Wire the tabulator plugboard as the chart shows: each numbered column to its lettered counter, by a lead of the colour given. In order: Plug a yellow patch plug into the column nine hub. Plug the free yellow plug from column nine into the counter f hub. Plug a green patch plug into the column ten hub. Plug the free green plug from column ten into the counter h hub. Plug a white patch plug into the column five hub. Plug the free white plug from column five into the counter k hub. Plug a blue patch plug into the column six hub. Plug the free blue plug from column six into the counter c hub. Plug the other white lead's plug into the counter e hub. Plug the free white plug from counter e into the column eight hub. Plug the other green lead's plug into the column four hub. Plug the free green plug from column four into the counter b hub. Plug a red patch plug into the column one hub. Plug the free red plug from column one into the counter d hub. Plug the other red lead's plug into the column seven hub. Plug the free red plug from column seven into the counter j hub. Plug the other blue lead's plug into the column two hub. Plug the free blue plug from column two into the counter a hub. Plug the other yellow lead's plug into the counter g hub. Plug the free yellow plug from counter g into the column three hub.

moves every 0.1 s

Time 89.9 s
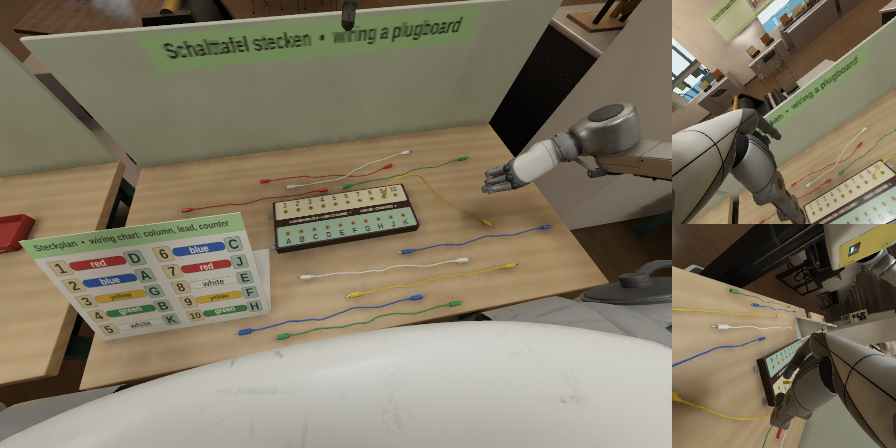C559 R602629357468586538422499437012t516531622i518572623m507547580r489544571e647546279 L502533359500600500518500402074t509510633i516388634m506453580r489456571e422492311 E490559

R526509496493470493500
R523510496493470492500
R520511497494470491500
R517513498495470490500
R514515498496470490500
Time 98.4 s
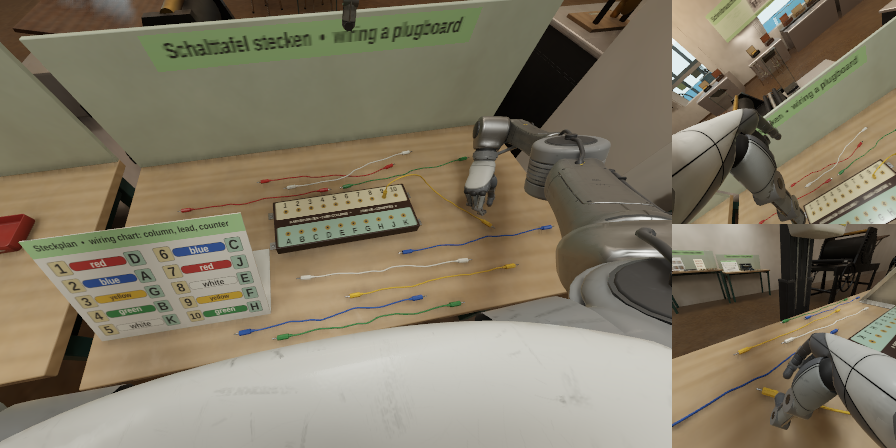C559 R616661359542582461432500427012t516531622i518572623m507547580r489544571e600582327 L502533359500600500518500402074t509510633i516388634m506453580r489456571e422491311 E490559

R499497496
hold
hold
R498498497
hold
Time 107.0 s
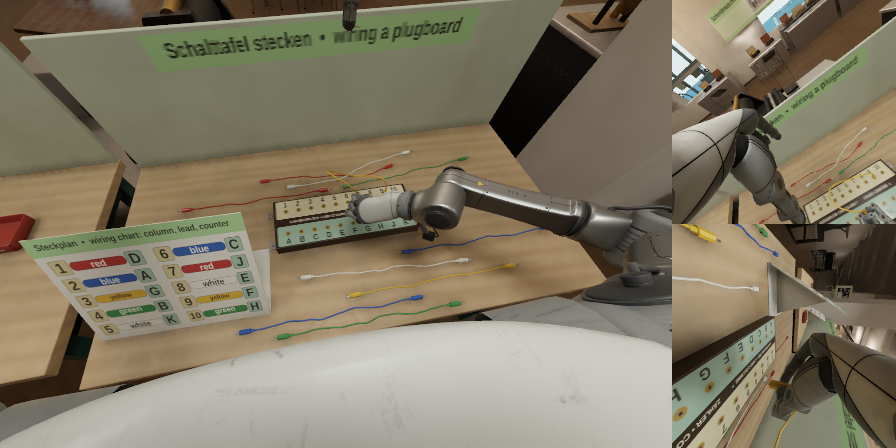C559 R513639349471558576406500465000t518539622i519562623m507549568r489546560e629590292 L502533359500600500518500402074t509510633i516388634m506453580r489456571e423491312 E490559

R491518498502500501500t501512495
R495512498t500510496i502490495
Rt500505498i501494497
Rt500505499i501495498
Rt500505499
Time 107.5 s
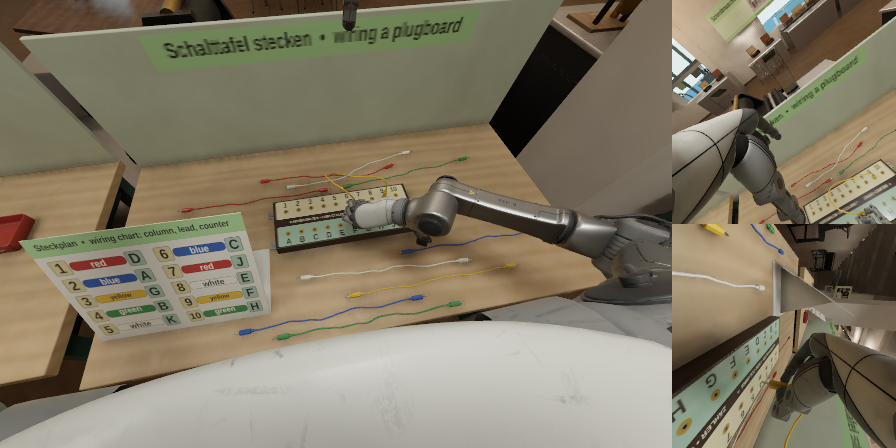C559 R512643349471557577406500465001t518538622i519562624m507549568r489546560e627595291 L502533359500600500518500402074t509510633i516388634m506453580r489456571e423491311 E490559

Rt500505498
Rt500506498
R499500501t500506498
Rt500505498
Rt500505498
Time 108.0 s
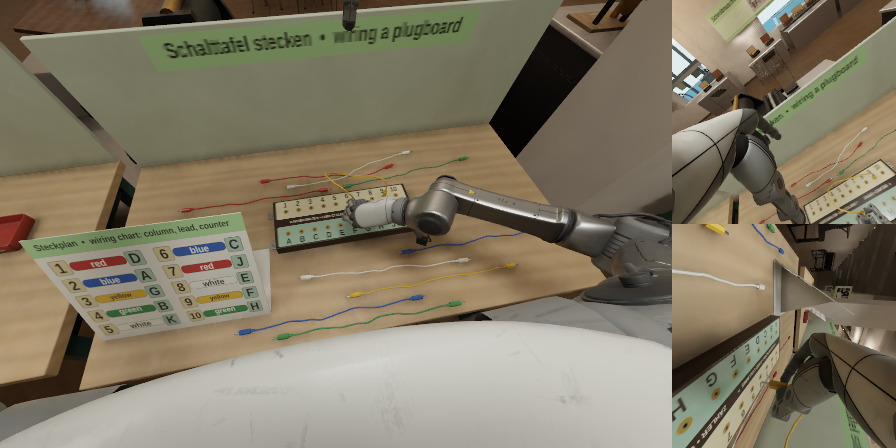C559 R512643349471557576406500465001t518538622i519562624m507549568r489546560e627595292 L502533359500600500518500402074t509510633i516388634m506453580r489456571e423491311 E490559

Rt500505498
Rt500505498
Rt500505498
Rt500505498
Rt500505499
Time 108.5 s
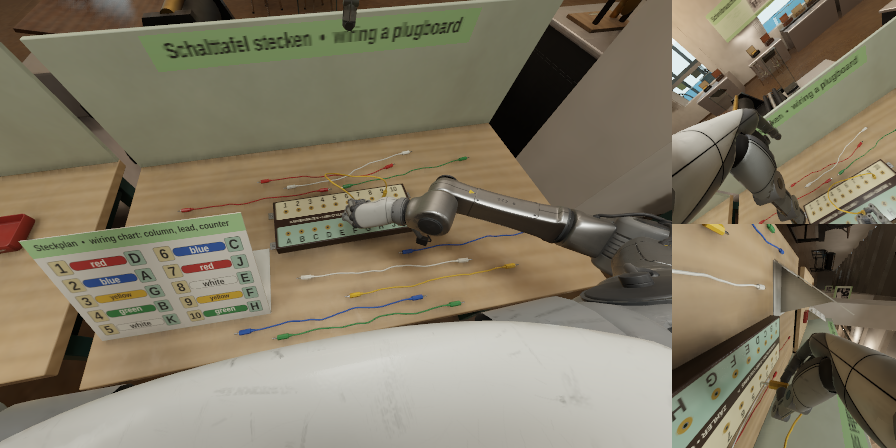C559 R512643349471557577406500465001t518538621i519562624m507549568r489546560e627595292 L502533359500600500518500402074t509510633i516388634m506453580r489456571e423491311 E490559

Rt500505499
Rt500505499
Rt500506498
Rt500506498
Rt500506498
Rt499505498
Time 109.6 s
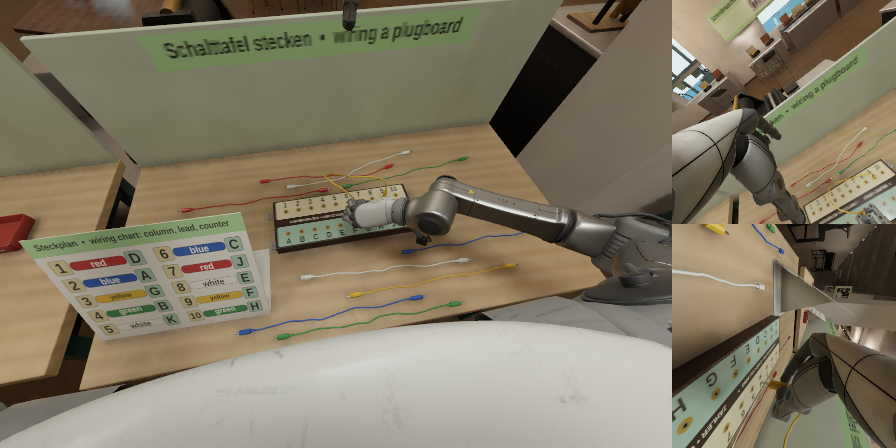C559 R512643349471557577406500465001t518538621i519562624m507549568r489546560e627595292 L502533359500600500518500402074t509510633i516388634m506453580r489456571e423491311 E490559

Rt499505499i501494497
Rt499505498
R499503499t499506498e499498504
R499511499499500501500t499506498e498499505
R499515499t499506499e497499506
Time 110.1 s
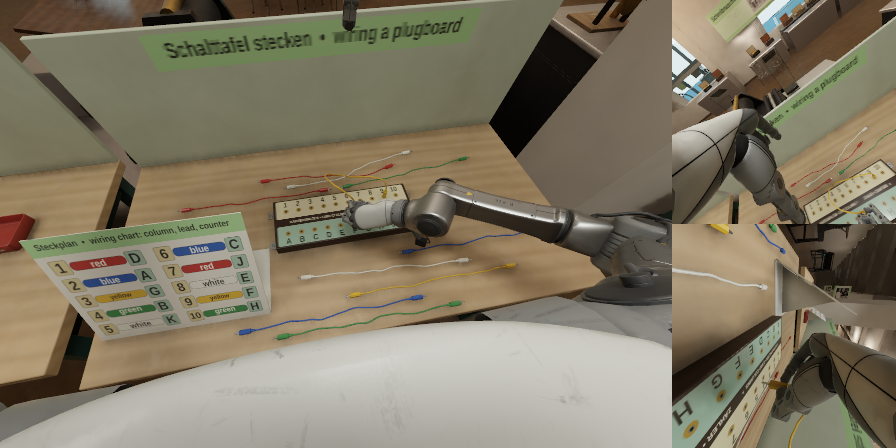C559 R512647349470558576406499465001t518538622i519562624m507549568r489546560e627595292 L502533359500600500518500402074t509510633i516388634m506453580r489456571e423491311 E490559

R499516498498500501500t499506499e497498507
R498514498t499506498e497497508
R499514498499500501500t499506498e496498508
R499511498t499506498e497498507
R499508498t499505498e497499506
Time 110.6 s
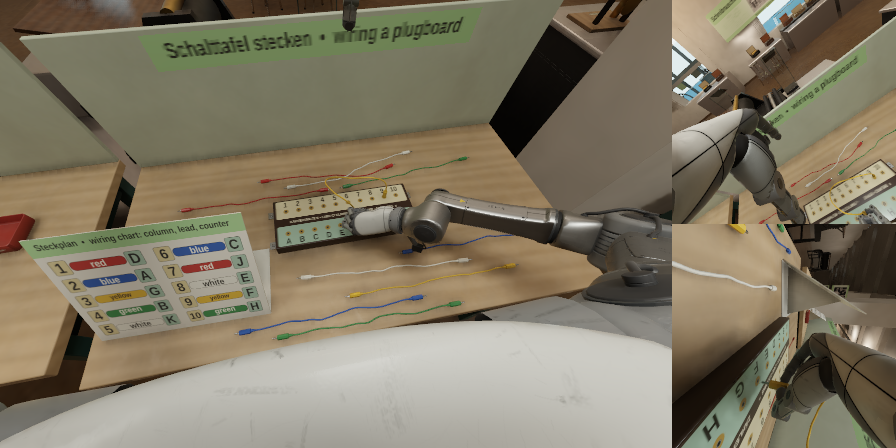C559 R512654349470559575406497465001t518538622i519562624m507549568r489546560e626595294 L502533359500600500518500402074t509510633i516388634m506453580r489456571e423491311 E490559

R499505498t499505498e497499505
R499504499t499506498e497499505
R499504499t499506498e497499505
R499503498t499506498e498499504
R499502498t499506498e498498504
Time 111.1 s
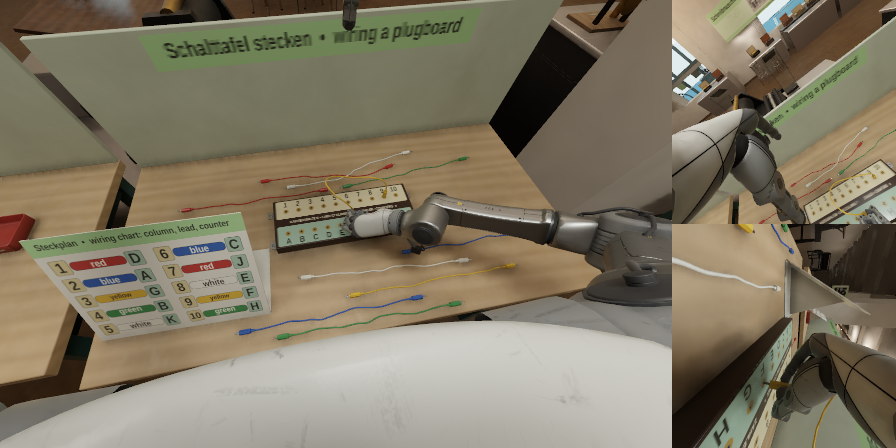C559 R512657349469559575407496465001t518538622i519562623m507549568r489546560e625595295 L502533359500600500518500402074t509510633i516388634m506453580r489456571e423491311 E490559

Rt499507498i501493497e499498504
Rt499508497i501492496
Rt499510497i502490496
Rt499511497i502489495
Rt499512496i502488494
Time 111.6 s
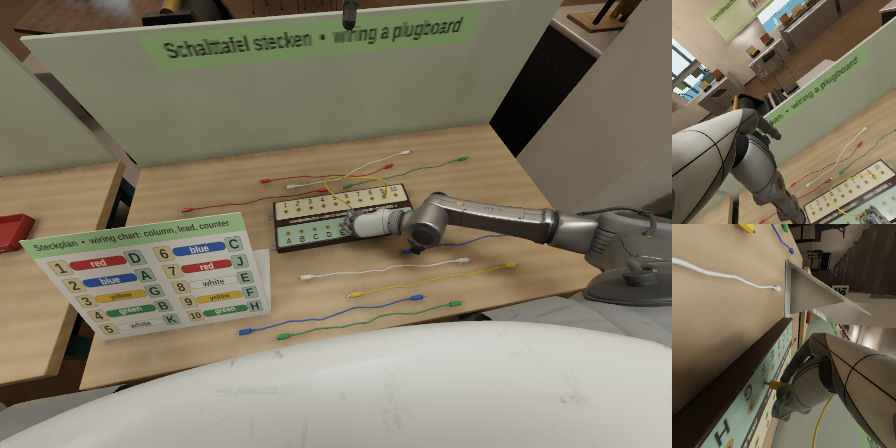C559 R512657349469559575407496465000t518539622i519561623m507549568r489546560e625595295 L502533359500600500518500402074t509510633i516388634m506453580r489456571e423491312 E490559

Rt500516494i503485492
R499501499t501520492i504481489
R499503499t501521491i504480488
R499505499t501521491
R499506499t501521490
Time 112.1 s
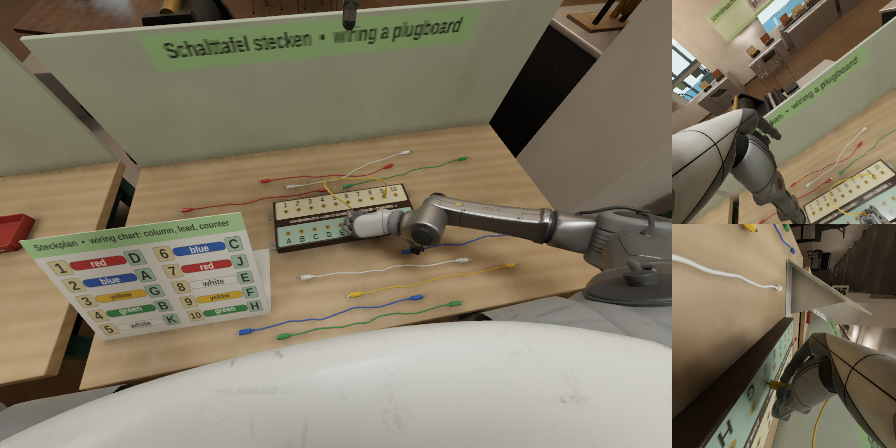C559 R512658349469559575407496465000t518539622i519560623m507549568r489546560e624595296 L502533359500600500518500402074t509510633i516388634m506453580r489456571e423491312 E490559

R500507498t501522490
R500509498t501522491
R499510498t501522491
R499510499t501522491
Rt501522491i504481489
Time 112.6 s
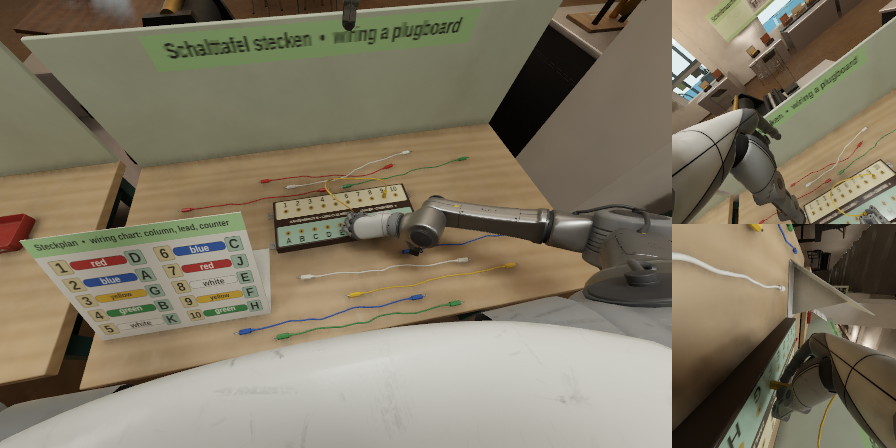C559 R512660350469558575407496465000t518539621i519560622m507549568r489546560e624595297 L502533359500600500518500402074t509510633i516388634m506453580r489456571e422492312 E490559

R499505499t502522491
R499502499t502522491
R499499499t502522491
R499499499t502522491
Rt502522491
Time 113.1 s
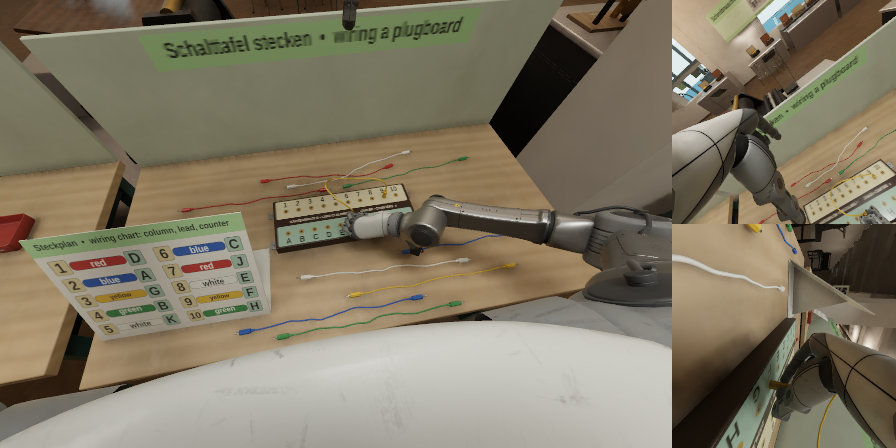C559 R512659349470559575407497465000t518539622i519560623m507549568r489546560e624595296 L502533359500600500518500402074t509510633i516388634m506453580r489456571e423492312 E490559

Rt502521491
Rt502521491
Rt502521491
Rt502522491
Rt502522491
Rt502521491
Rt502521491
Rt502521491
Rt502521491
Rt502521491
Rt502521491
Rt502521491
Rt502521491
Rt502521491
Rt502521491
Rt502521491
Rt502521491
Rt502521491
Rt502521491
Rt502521491
Rt502521491
Rt502521491
Rt502521491
Rt502521491
Rt502521491
Rt502521491
Rt502521491
Rt502521491
Rt502521491
Rt502521491
Rt502521491
Rt502521491
Rt502521491
Rt502521491
Rt502521491
Rt502521491
Rt502522491
Rt502522491
Rt502521491
Rt502521491
Rt502521491
Rt502521491
Rt502521491
Rt502521491
Rt502521491
Rt502521491
Rt502521491
Rt502521491
Rt502521491
Rt502521491
Rt502521491
Rt502521491
R499499499t502521491
Rt502521491
Rt502521491
Rt502521491
Rt502521491
Rt502521491
Rt502521491
Rt502521491
Rt502520491
Rt501510497i502491496
Rt500499500i500499500
Ri500501500
R499499499
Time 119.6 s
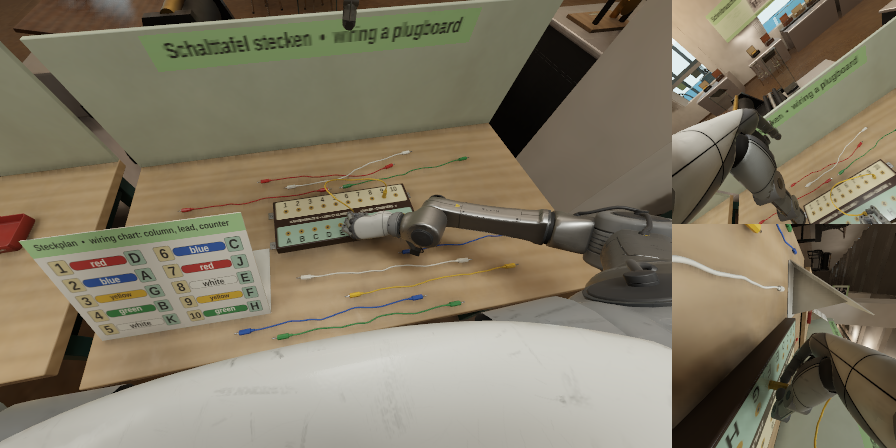C559 R512659349470559575406497465002t517537622i519562623m507549568r489546560e624595296 L502533359500600500518500402074t509510633i516388634m506453580r489456571e423491312 E490559

Rt500499500
Ri500501500
Rt499495500i499506500m500500501r500500501
Rt499492500i499509500m500499506r500498505
Rt499495500r500497507
Rm500500506r500498507
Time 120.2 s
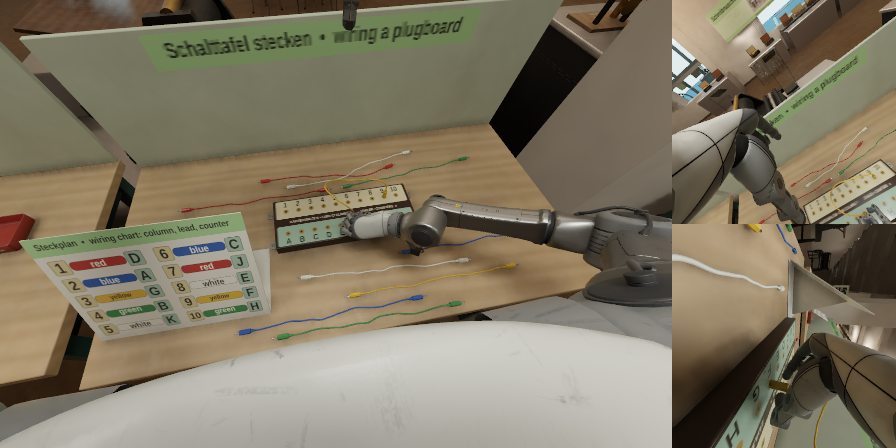C559 R512659349470559575406497465013t516530622i518571623m507548572r489544565e624595296 L502533359500600500518500402074t509510633i516388634m506453580r489456571e423491311 E490559

R499493496t500501500i499500500m500500506r500499505
R499483493i500499500m500499506r500500504
R497471489
R494462485e505511479
R486456479e498517481
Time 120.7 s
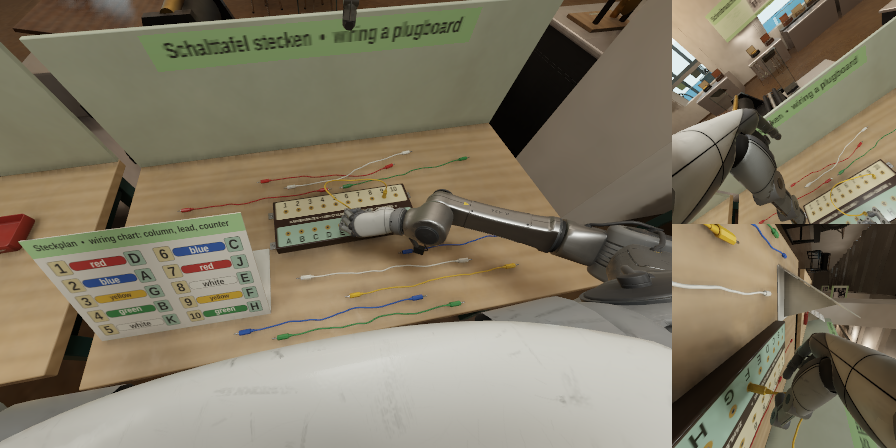C559 R511648345469559575407497465012t516531622i518571623m507547580r489543571e627598288 L502533359500600500518500402074t509510633i516388634m506453580r489456571e423491311 E490559

R476454475e488524487
R475458473495495498500
R481465470486487494500
R494474467481481490500
R509482466480479488500
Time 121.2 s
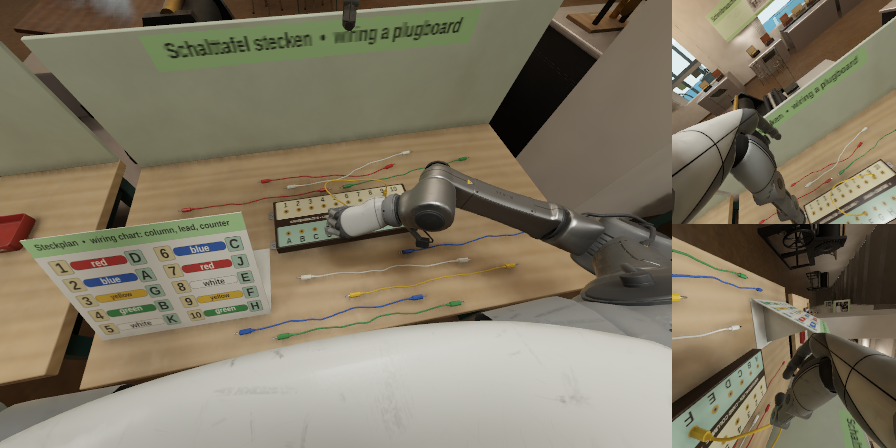C559 R502629330464572559413497451011t516531622i518571623m507547580r489543571e623596296 L502533359500600500518500402074t509510633i516388634m506453580r489456571e423492312 E490559

R521487464480479487500
R530491461480479485500
R536495461481478483500
R539499462483478481500
R540504465484478480500
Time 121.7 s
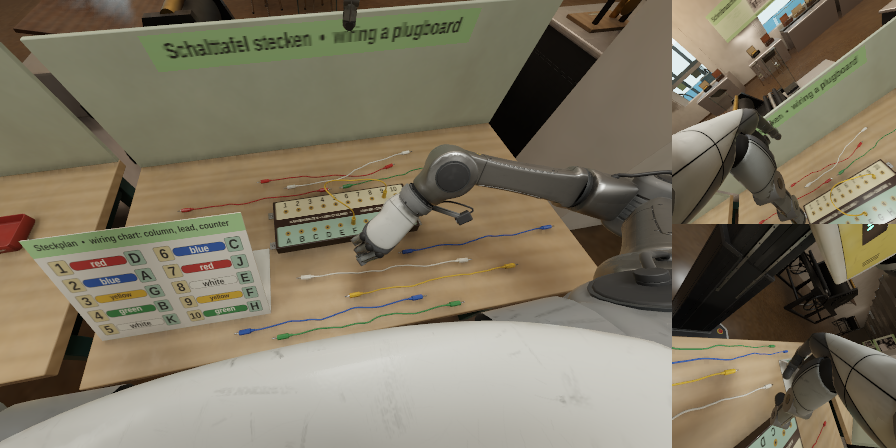C559 R519626308474595519438498422011t516531622i518571623m507547580r489543571e627581304 L502533359500600500518500402074t509510633i516388634m506453580r489456571e423491312 E490559

R539508469486478479500
R539512474488478477500
R539516478490478476500
R539521482491478475500
R539526486493478475500
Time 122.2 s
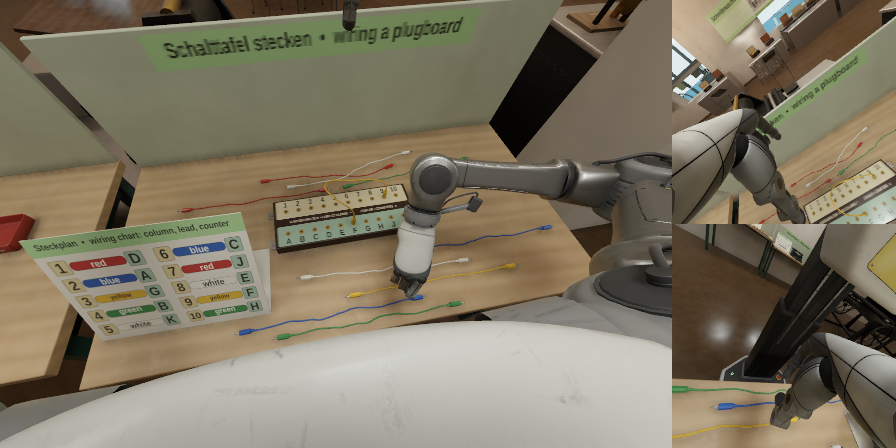C559 R542634294511599496473499404011t516531622i518571623m507547580r489543571e622579311 L502533359500600500518500402074t509510633i516388634m506453580r489456571e423491311 E490559

R539531490496478475500
R540535492499478475500
R538536493500479476500e473506520
R534536494501481478500e468498527
R529533497502486484500e473494524
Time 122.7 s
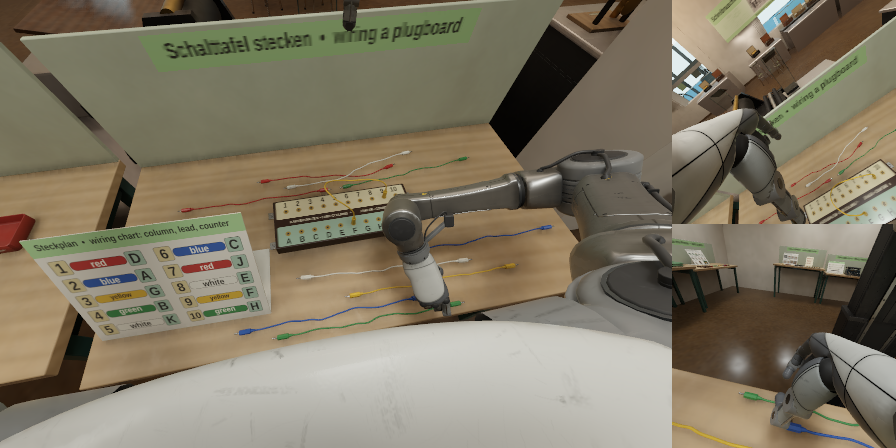C559 R564652290551586506511500401011t516531622i518571623m507547580r489543571e609583320 L502533359500600500518500402074t509510633i516388634m506453580r489456571e423491311 E490559

R522528499501493491500e488499510
R514519499e498501501
R507509498
hold
hold
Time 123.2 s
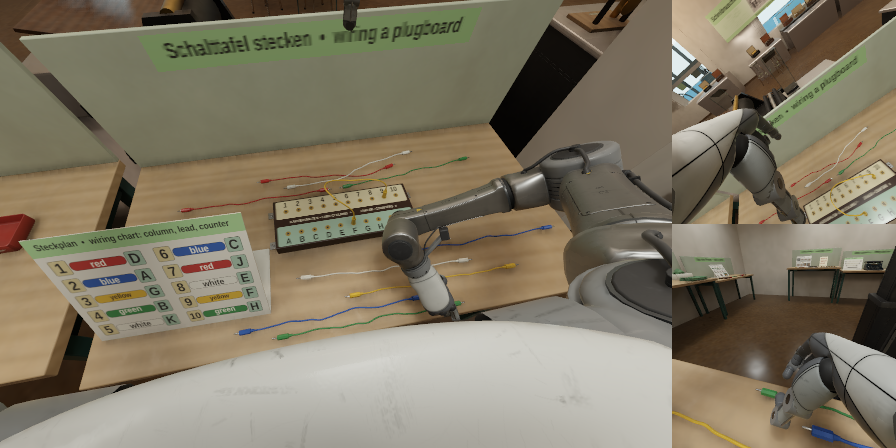C559 R571660290557582510517499402011t516531622i518571623m507547580r489543571e606583322 L502533359500600500518500402074t509510633i516388634m506453580r489456571e423491311 E490559

hold
hold
hold
hold
hold
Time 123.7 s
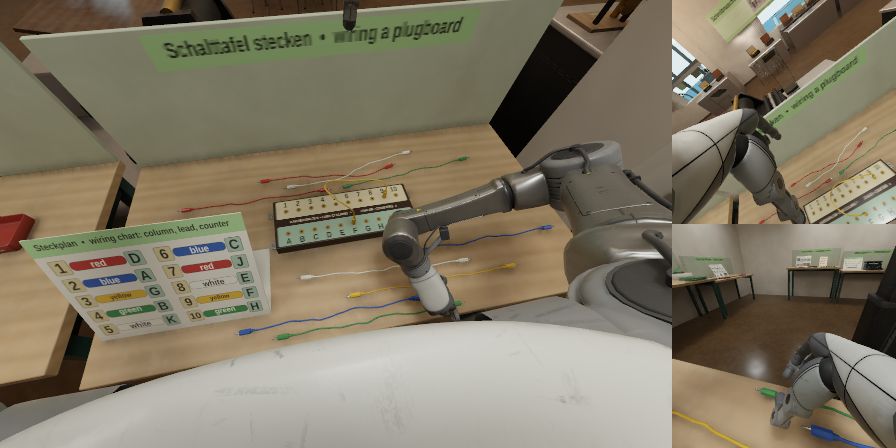C559 R571660290557582509517499401011t516531622i518571623m507547580r489543571e607583322 L502533359500600500518500402074t509510633i516388634m506453580r489456571e423491311 E490559

hold
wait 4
R500500499
R505505498
R511511497501500500500
R512515497
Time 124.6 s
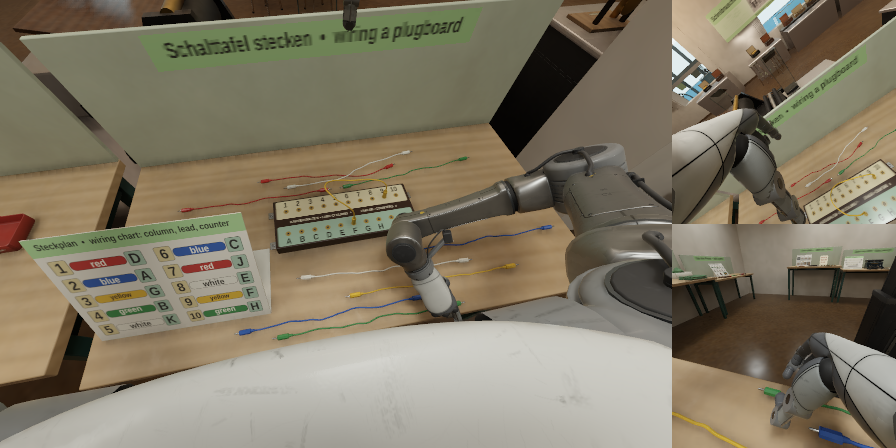C559 R575665290557582510517500401011t516531622i518571623m507547580r489543571e609584320 L502533359500600500518500402074t509510633i516388634m506453580r489456571e423491311 E490559

R510516497
R508517498
R506516498
R503512499
R500507499
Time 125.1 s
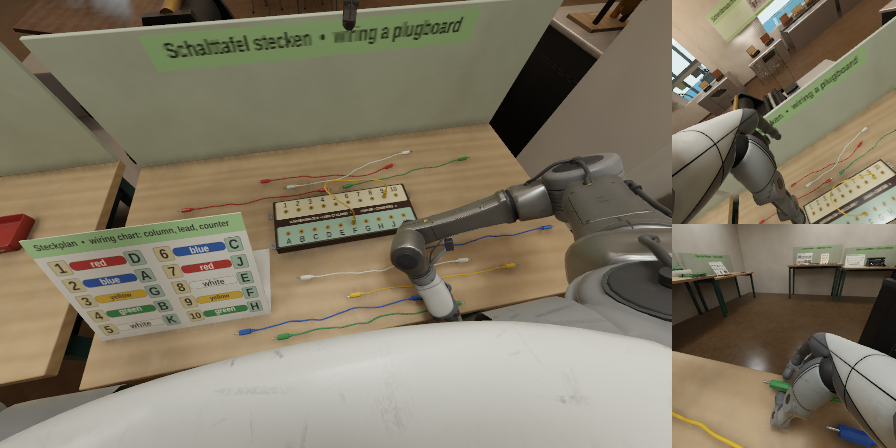C559 R578672289557581510517500401011t517531622i518571623m507547580r489543571e609586319 L502533359500600500518500402074t509510633i516388634m506453580r489456571e423491311 E490559

hold
hold
Rt500502501i500497501
Rt500504501i500496501
Ri500496501
R500502499t500504500i500495500
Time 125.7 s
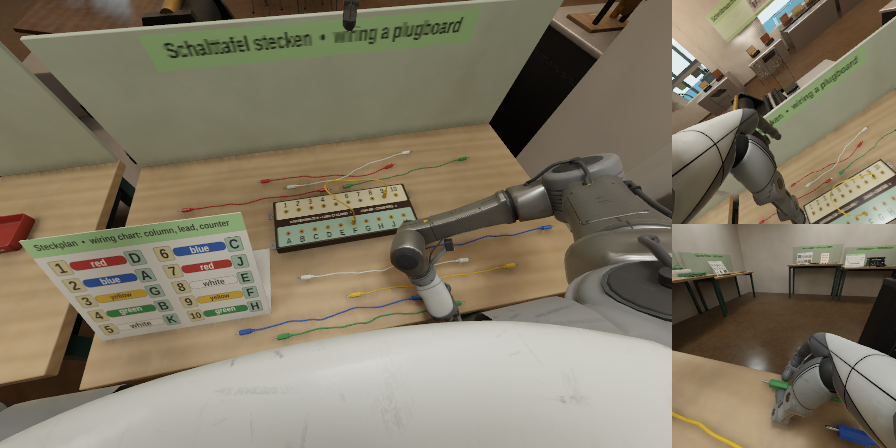C559 R578672289557582510517500401006t517535622i519567624m507547580r489543571e609587319 L502533359500600500518500402074t509510633i516388634m506453580r489456571e423491312 E490559

Rt501504500i501495500
Rt501504500i501495500
Ri500496501
Rt500501500i500498499
Rt500506498i500494497m500500498r500500498
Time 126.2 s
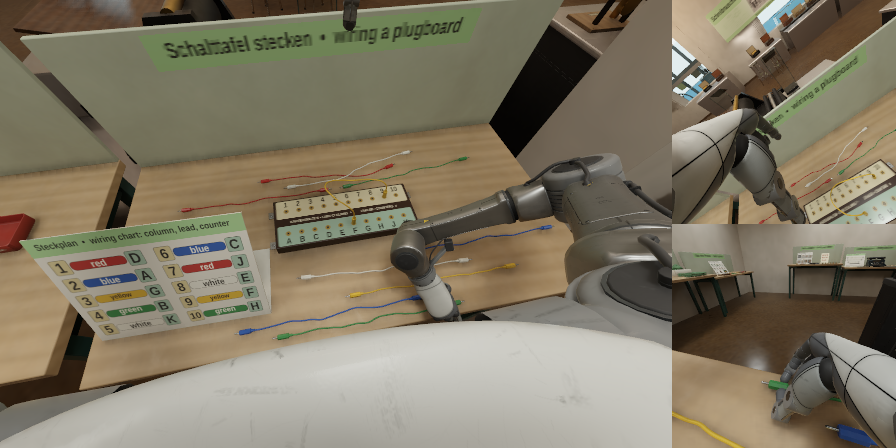C559 R578672289557582510517500401001t517537622i519562623m507547580r489543571e609587319 L502533359500600500518500402074t509510633i516388634m506453580r489456571e423491312 E490559

Rt501511496i502489494m500500496r500500497
Rt501513496i502489494r500500497
Rt501512497m500500497r500500497
Rt501512497m500500497r500500497
Rt501512497m500500497r500500497
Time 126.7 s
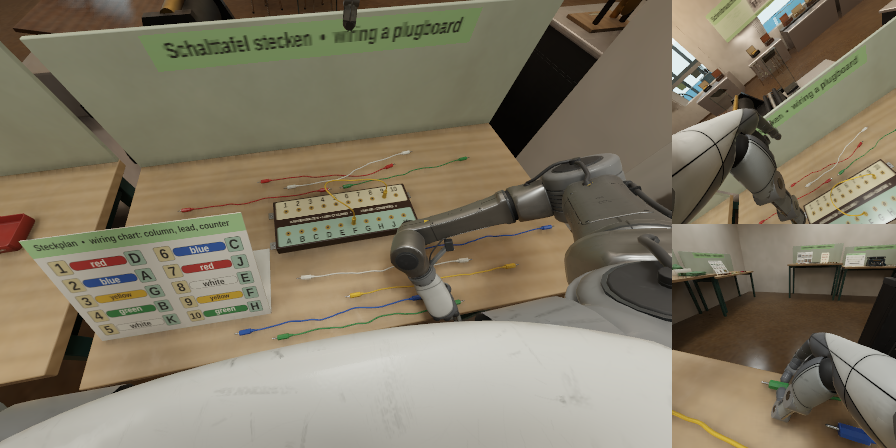C559 R578672289557582510517501401000t518538621i519561623m507547574r489543566e609587319 L502533359500600500518500402074t509510633i516388634m506453580r489456571e423491311 E490559

Rt501512496m500500497r500501497
Rt501512496m500500497r500501497
Rt501512496m500500497r500501497
Rt501512497m500500497
Rt501512497m500501498r500501498
Rt501512497
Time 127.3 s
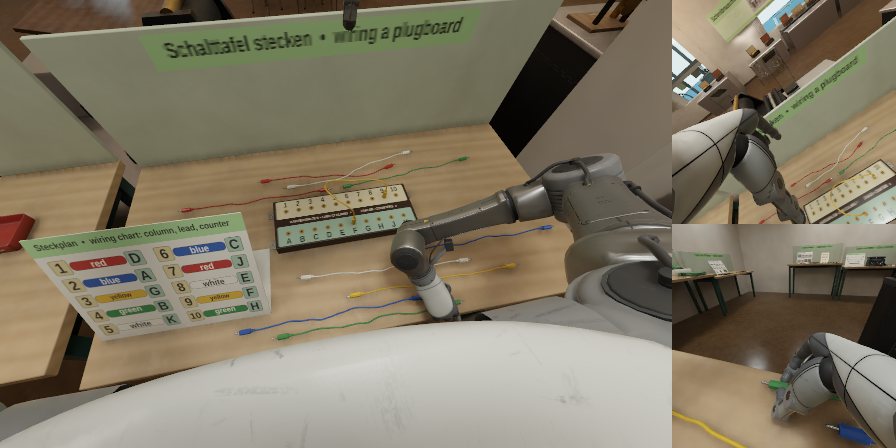C559 R578672289557582510517501401000t518538621i519561623m507547569r489545561e609587319 L502533359500600500518500402074t509510633i516388634m506453580r489456571e423491311 E490559

Rt501512496m500502499r500502499
Rt501512496
Rt500512496
Rt500511497
Rt500511497
Rt500512497
R500495499t500512497
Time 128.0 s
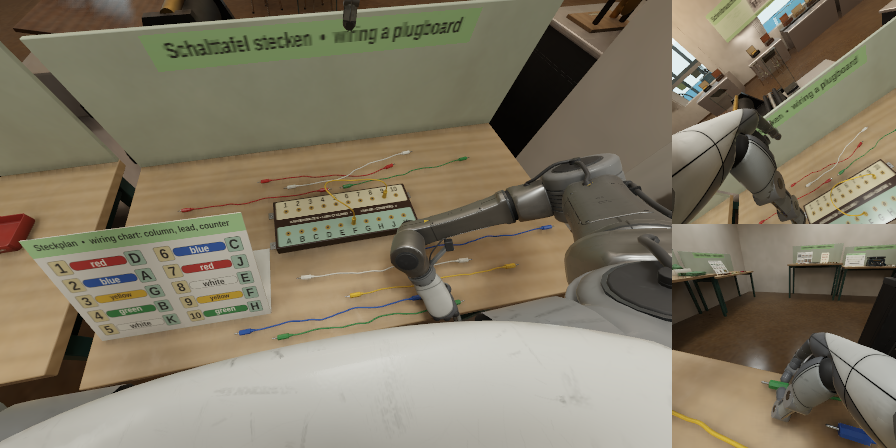C559 R578672289557582510517500401001t518538621i519561623m507549568r489547560e609587319 L502533359500600500518500402074t509510633i516388634m506453580r489456571e423491311 E490559

R500486499t500512496
R499475502500500501500t500510496i501491496
R497466504t500505498i501495498
R497456508499502505500t500505498i501496498
R496448511498504511500t500506498i501494497
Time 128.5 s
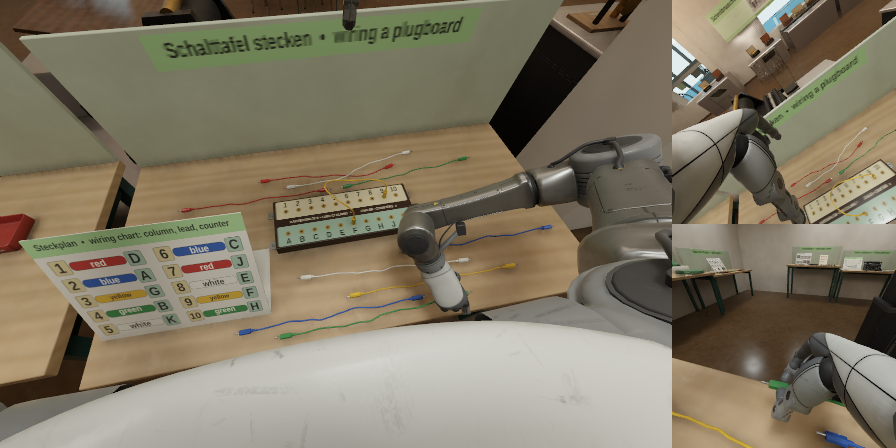C559 R577655292551585509515501401001t518538622i519562623m507549568r489547560e614577320 L502533359500600500518500402074t509510633i516388634m506453580r489456571e423491311 E490559

R496443515497505516500t500508497i501493496
R496442518497506519500t500509497i501491496
R494446525498507521500t500511496i502490495
R491451534498508523500t500512496i502489495
R488460543499508524500t500512496
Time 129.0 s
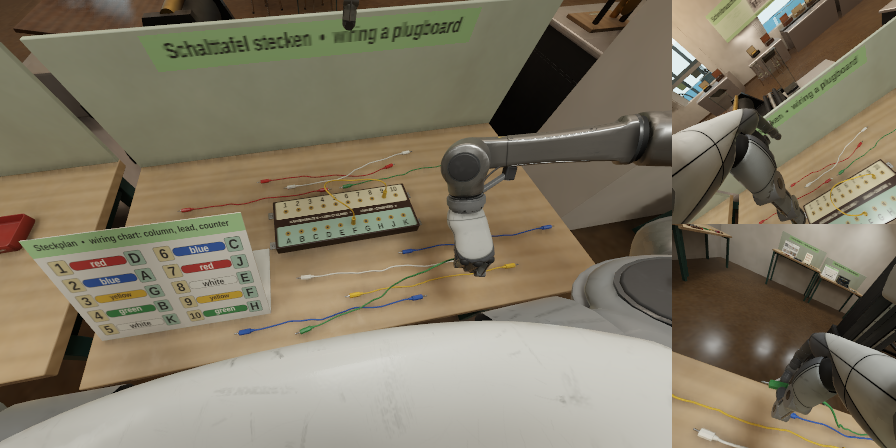C559 R572628306516599501503500400001t518538621i519561623m507549568r489547560e631550310 L502533359500600500518500402074t509510633i516388634m506453580r489456571e422491312 E490559

R485471549500508524500t500512496i502488495
R483481554501507523500t500512495e504489496
R482488556502507521500t500513495
R482494557502507520500t500513495
R482498556503506520500t500512496
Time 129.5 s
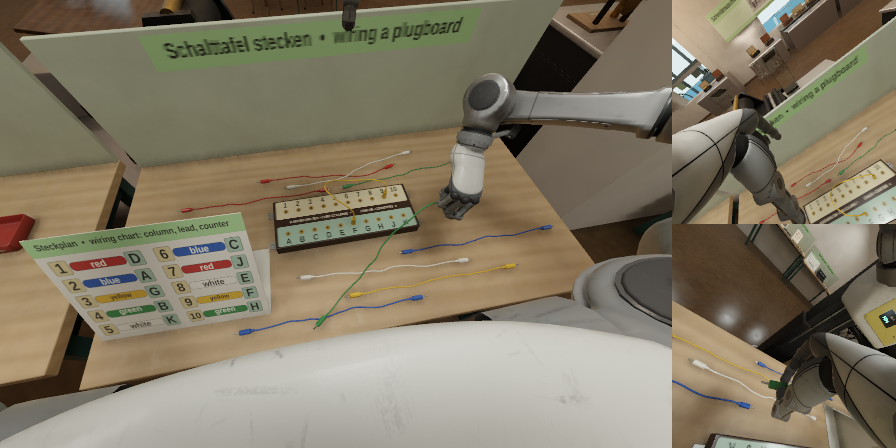C559 R561621335477597501490499401000t518538622i519561623m507549568r489547560e632546307 L502533359500600500518500402074t509510633i516388634m506453580r489456571e422491311 E490559

R481501556504506521500t500512496i502488494
R481502556505508523500t500512496
R482504554506509525500t500513495
R484506551507509527500t500513495
R486512544509510529500t500513495
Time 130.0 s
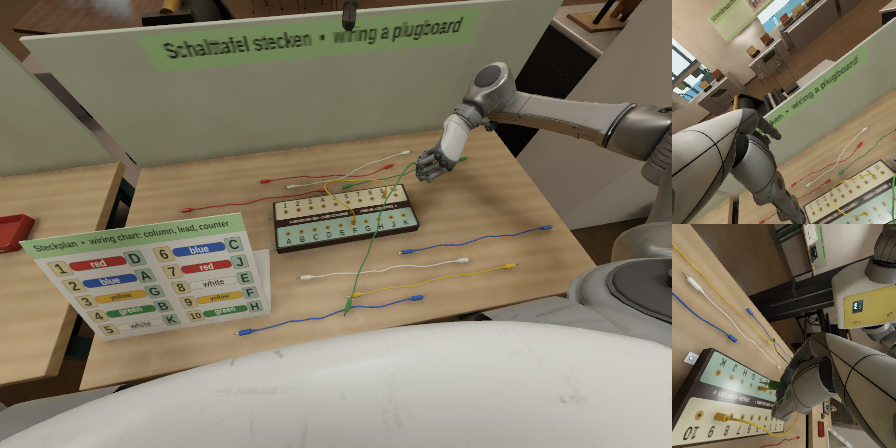C559 R551622364438577514477499403000t518538622i519561623m507549568r489547560e627559313 L502533359500600500518500402074t509510633i516388634m506453580r489456571e422491311 E490559

R489520534510511529500t500513495
R493530524508509522500t500513495
R495538515505505511500t500512496
R495539508t500512496
R496534503t500513495
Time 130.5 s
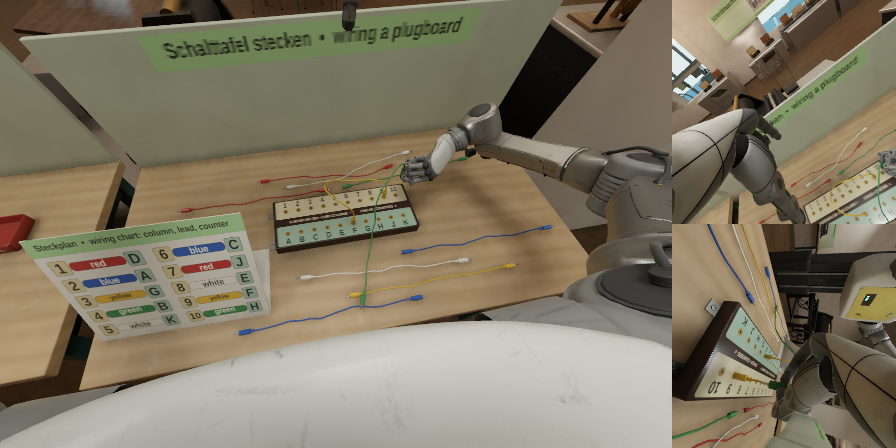C559 R547639375422557526468500405000t518538622i519561623m507549568r489547560e621578312 L502533359500600500518500402074t509510633i516388634m506453580r489456571e422491311 E490559

R498522500501501500500t500513495
R500509498t500513495
Rt500511496i502490495
Rt499506498i501494497
R499499499t499505498i501495498
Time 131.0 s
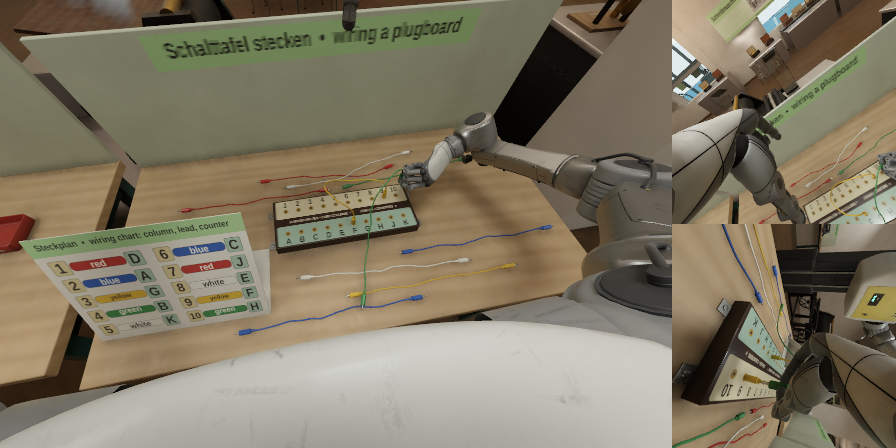C559 R547643375423557527467500406001t518538622i519561624m507549568r489547560e619582312 L502533359500600500518500402074t509510633i516388634m506453580r489456571e422491311 E490559

Rt499505498
Rt499506498
Rt499506498
Rt499506498
Rt499506498
Rt499506498
Rt499506498
Rt499506498
Rt499506498
Rt499506498
Rt499506498
Rt499506498
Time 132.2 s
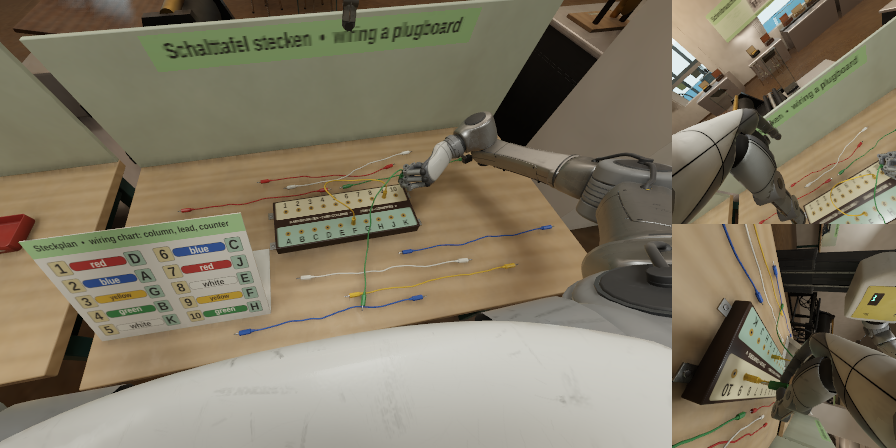C559 R547643375423557527467500406001t518538622i519561624m507549568r489547560e619582312 L502533359500600500518500402074t509510633i516388634m506453580r489456571e422491311 E490559

R499502499499500500500t499506498
R499510499498500501500t499506498
R499516498497500502500t499506498
R499517498497500502500t499506498
R500515499497500501500t499506498
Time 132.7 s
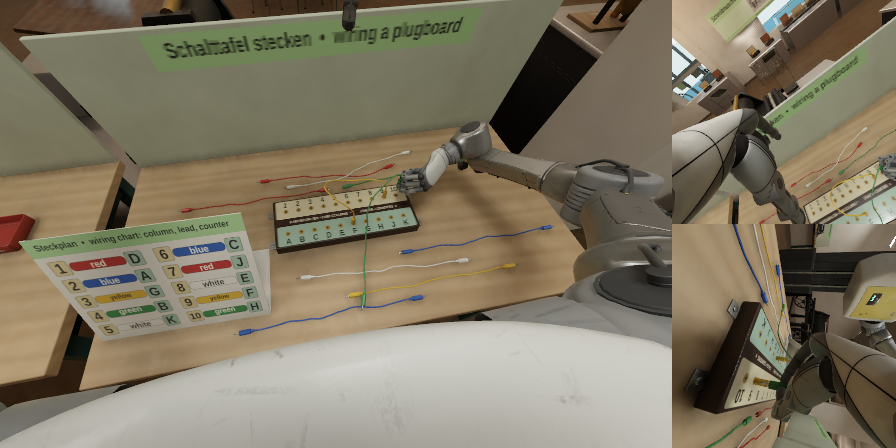C559 R547650375421556525467495406001t518538622i519561624m507549568r489547560e615586313 L502533359500600500518500402074t509510633i516388634m506453580r489456571e422491311 E490559

R500514498498500501500t499506498
R499512498t499506498
R499508498t499506498
R499506499t499506498i501495497
R499505499t499506498
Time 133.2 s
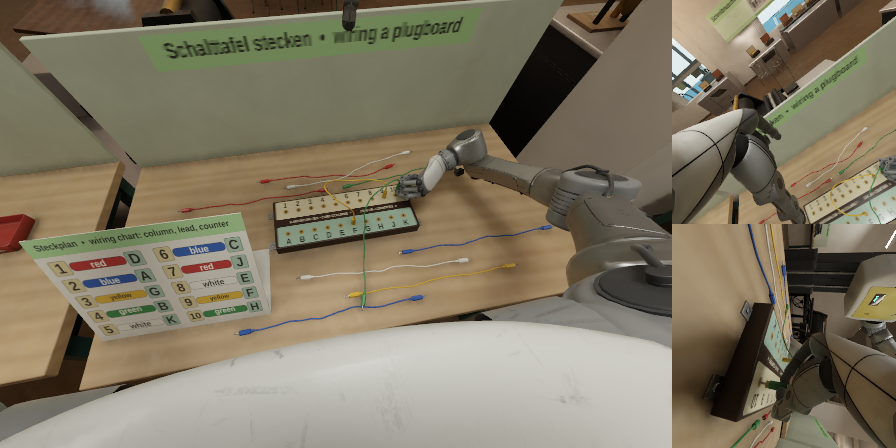C559 R547655375420556524467494406001t518538622i519561624m507549568r489547560e612590314 L502533359500600500518500402074t509510633i516388634m506453580r489456571e422491311 E490559

R499503499t499506498
R500502499t499506498
R499502498t499506498
R499501498t499506498i501494497
Rt499508498i501493497
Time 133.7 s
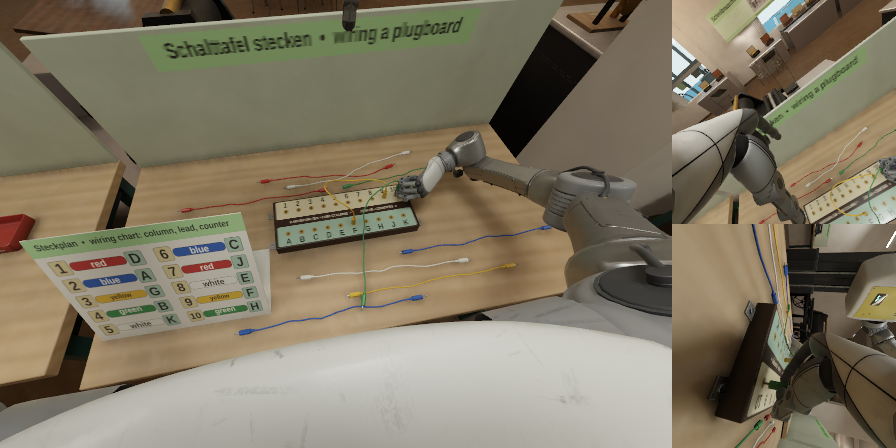C559 R547657375421556524467494406001t518538622i519561623m507549568r489547560e611591314 L502533359500600500518500402074t509510633i516388634m506453580r489456571e422491311 E490559

Rt499509497i501492496
Rt499510497i502490496
Rt499511496i502489495
Rt500515494i503486492
R499501498t501520492i504481489
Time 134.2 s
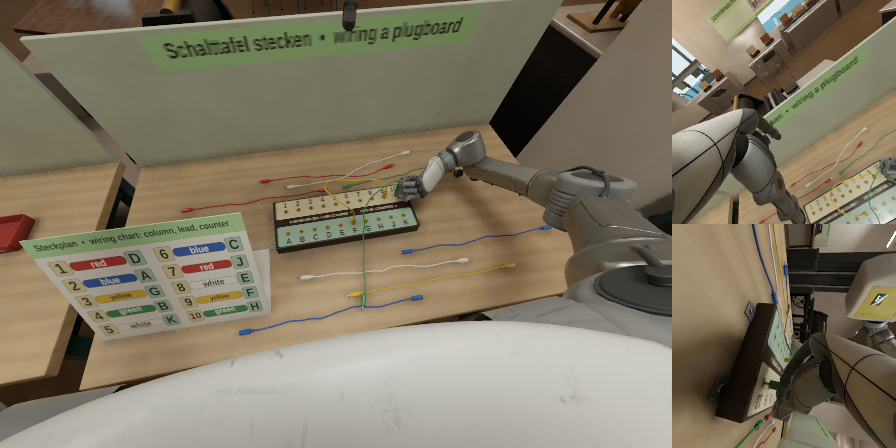C559 R547657375421556524467494406000t518538621i520561623m507549568r489547560e611591314 L502533359500600500518500402074t509510633i516388634m506453580r489456571e422491311 E490559

R499503499t500520492
R499505499t501521491i503481489
R499506498t501521491
R499507498t501521491
R499508498t501521491
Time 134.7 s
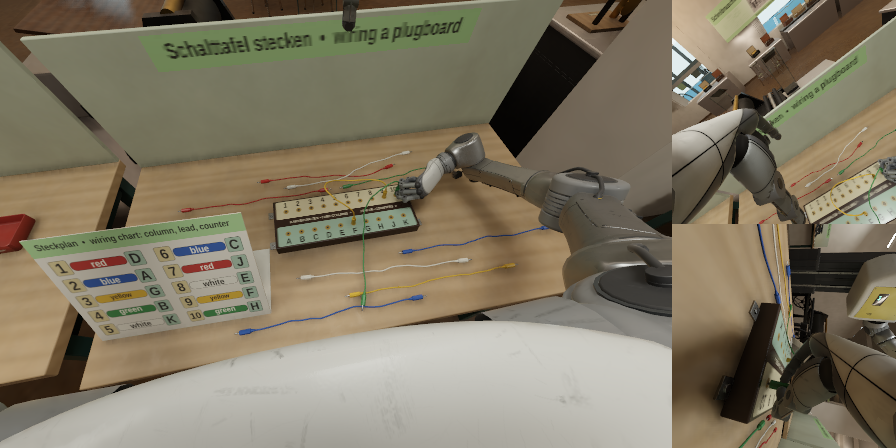C559 R547658376420556524467494406000t518539621i520560623m507549568r489547560e610592315 L502533359500600500518500402074t509510633i516388634m506453580r489456571e423491312 E490559

R499509498t501521491
R499509498t501521491
Rt500521491
R499505498t500521491
R499502498t501521491
R499499498t500521491
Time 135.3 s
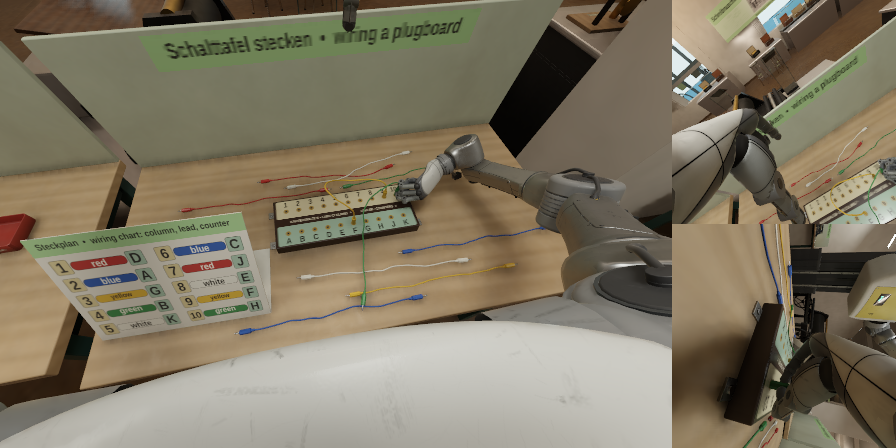C559 R547659376421556524467494406000t518538621i520560623m507549568r489547560e609593315 L502533359500600500518500402074t509510633i516388634m506453580r489456571e423492312 E490559

R499498498t501521491
R499499498t500521491
Rt500521491
Rt500521491
Rt500521491
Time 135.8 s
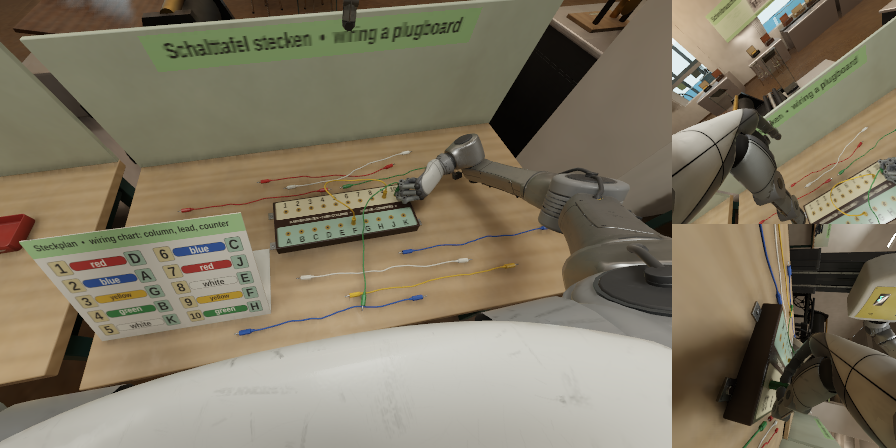C559 R547659375421556524467494406000t518539622i520560623m507549568r489547560e610592314 L502533359500600500518500402074t509510633i516388634m506453580r489456571e422491311 E490559

Rt501521491
Rt501521491
Rt501521491
Rt501521491i503482490
Rt501521491
Rt501521491
Rt501521491
Rt501521491
Rt501521490
Rt501521490
Rt501521491
Rt501521491
Rt501521491
Rt501521491
Rt501521491
Rt501521491
Rt501521490
Rt501521490
Rt501521490
Rt501521490
Rt501521490
Rt501521490
Rt501521490
Rt501521490
Rt501521490
Rt501521490
Rt501521490
Rt501521490
Rt501521490
Rt501521490
Rt501521490
Rt501521490
Rt501521490
Rt501521490
Rt501521490
Rt501521490
Rt501521490
Rt501521490
Rt502521490
Rt502521490
Rt502521490
Rt502521490
Rt502521490
Rt502522490
Rt502522490
Rt502522490
Rt501513495i502489495
Rt500502499i500498499
Rt500499500i499500500
Ri499500500
Rt500499500i500501500
hold
Rt499497500i500504500
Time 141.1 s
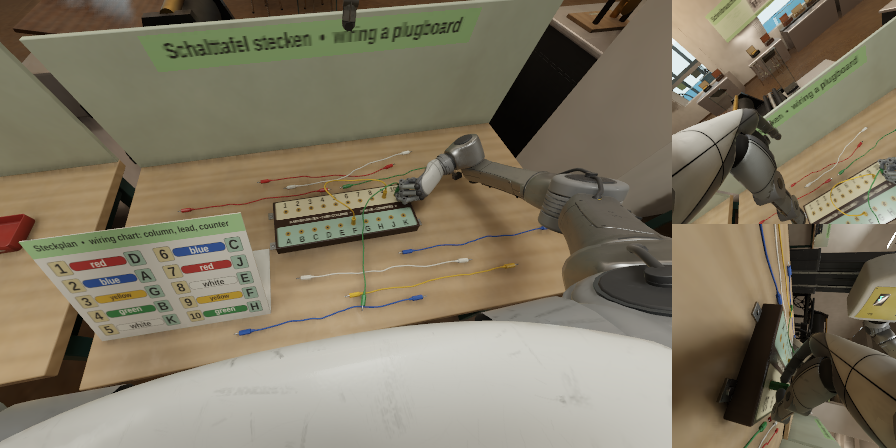C559 R547659375421556524467494406004t517536622i520563623m507549568r489547560e609592314 L502533359500600500518500402074t509510633i516388634m506453580r489456571e422491311 E490559

Rt499493500i499509500m500499505r500498504
Rt499493500m500499506r500499505
Rt500497500i499504500m500500506r500499506
R501494498i499501500m499500506r500499506
R504485497t500501500m499499505
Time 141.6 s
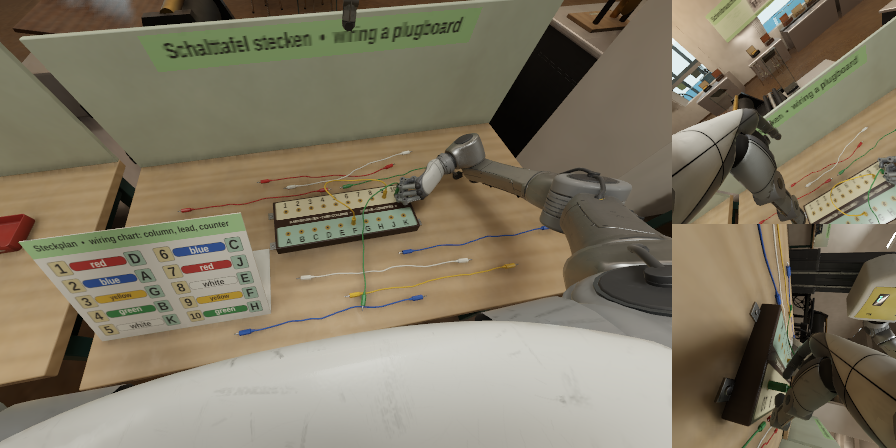C559 R548658375421556524467494406013t516530622i518571623m507548577r489545569e610592314 L502533359500600500518500402074t509510633i516388634m506453580r489456571e422491311 E490559

R509475496m500499504r500499504
R514465495m500500502r500499502
R521459493m500500502e524474494
R530456490m500500501
R535457485498502498500
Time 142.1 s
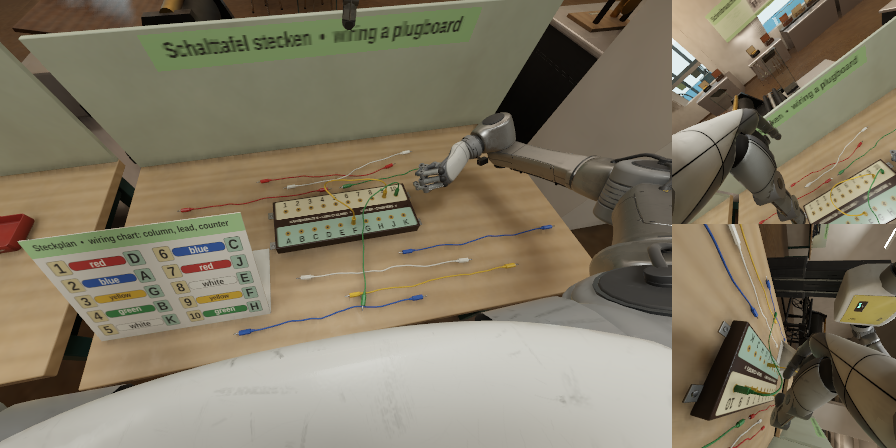C559 R559638371421557525466494406013t516530622i518571623m507547580r489544571e623579309 L502533359500600500518500402074t509510633i516388634m506453580r489456571e422491311 E490559

R533461478495510491500
R524468470491516484500
R509476460488519481500
R496484454487520481500
R487489450486520482500
